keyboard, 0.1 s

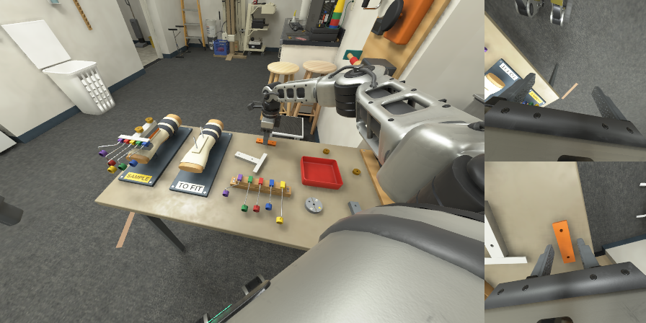R 109 461 568, 0 100 0, 28 0 96, 45. L -345 193 58, 0 100 0, -86 0 -51, 110. Base. Head -31 47. Camera 1288, 0 73 68, 100 0 0

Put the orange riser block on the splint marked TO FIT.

R> f3
